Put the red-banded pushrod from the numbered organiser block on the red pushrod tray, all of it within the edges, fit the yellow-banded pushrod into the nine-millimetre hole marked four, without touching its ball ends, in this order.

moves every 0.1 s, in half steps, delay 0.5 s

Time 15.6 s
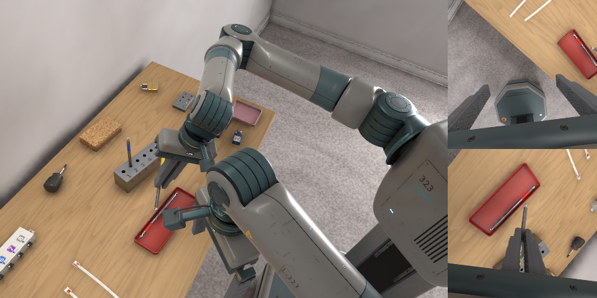C550 R490687372463593497409463481007e532640456 L521660313500600500456501590128e582607255

R486480538536470518500e507486513
R486482538536470518500e508488514
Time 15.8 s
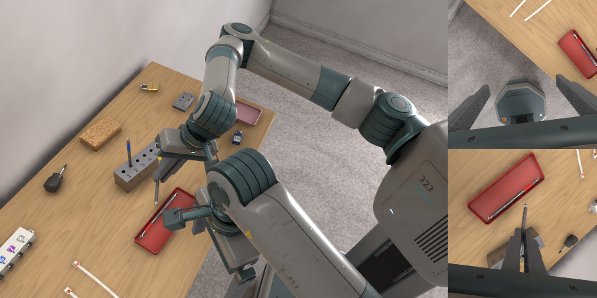C550 R489686376459591502413462469007e532639456 L521660313500600500456501590128e582607255

R486482538536470518500e511486517
R486482538536468518500
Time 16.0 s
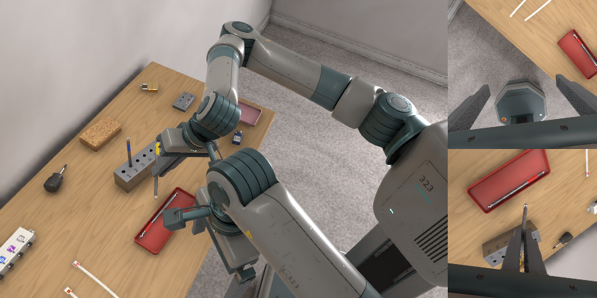C550 R487685379454589507418461458007e532638457 L521660313500600500456501590128e582607255

R485480535536468518500
R485480535533470518500
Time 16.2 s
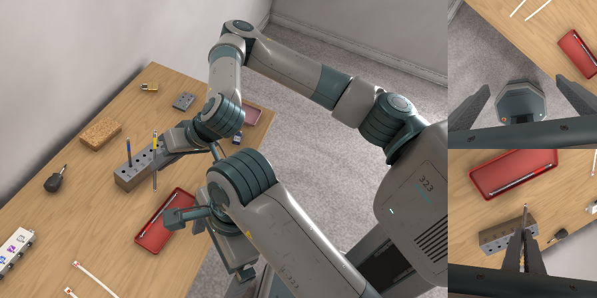C550 R486683382449585512424462447007e533637457 L521660313500600500456500590128e582607255

R485480535533470518500
R486480533533470518500
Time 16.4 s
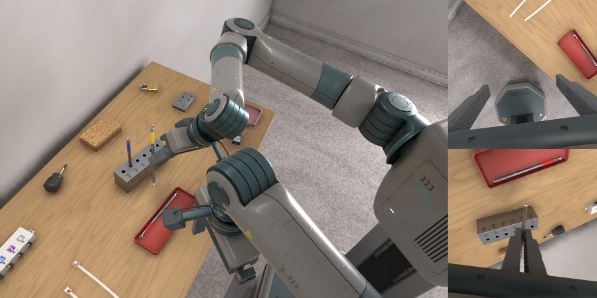C550 R485682385444581515431464437007e533636458 L521660313500600500456500590128e582607255

R487482532536470518500
R488484530534470517500
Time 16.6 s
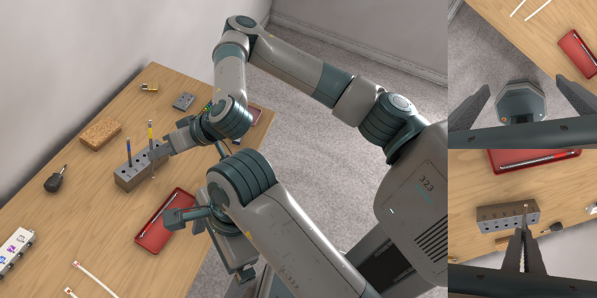C550 R483680389439577518439468428007e535635460 L521660313500600500456500590128e582607255

R489494528532472516500
R491504525530474516500
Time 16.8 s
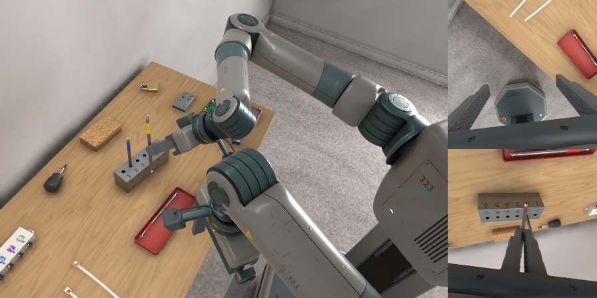C550 R482679392433572520447473420007e536635462 L521660313500600500456500590128e582607255

R495520518525478514500
R497528510519482511500
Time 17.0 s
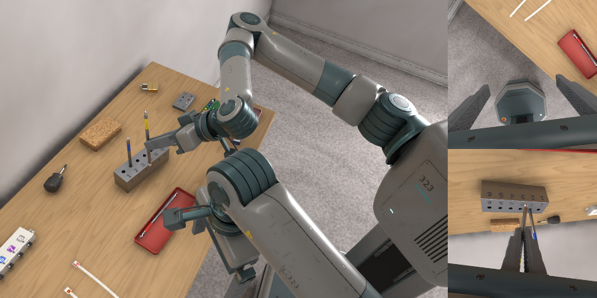C550 R480677395428566520455478413007e538635465 L521660313500600500456500590128e582607255

R500524504
R502514501
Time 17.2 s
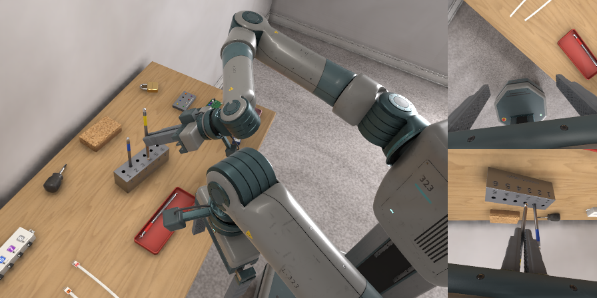C550 R479676397423561520464485408007e540636467 L521660313500600500456500590128e582607255

R504506497502498501500
hold
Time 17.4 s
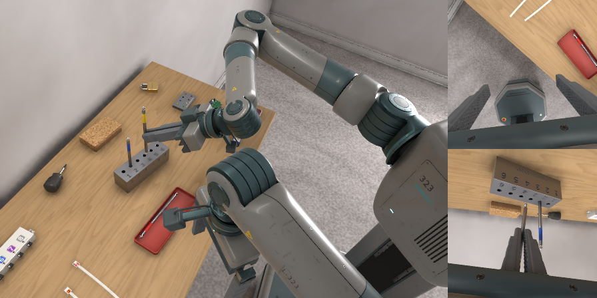C550 R478676399419556519472492404007e542636470 L521660313500600500456500590128e582607255

hold
hold
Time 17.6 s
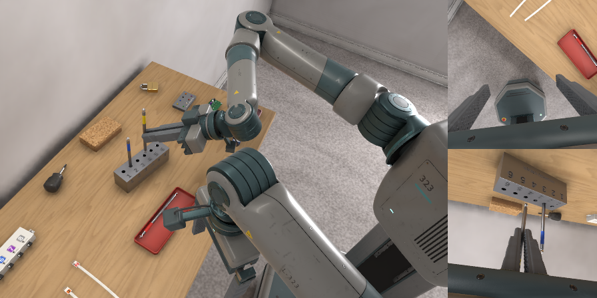C550 R478678401416552518477498403007e544638472 L521660313500600500456500590128e582607255

R501500498
R501506498502500501500
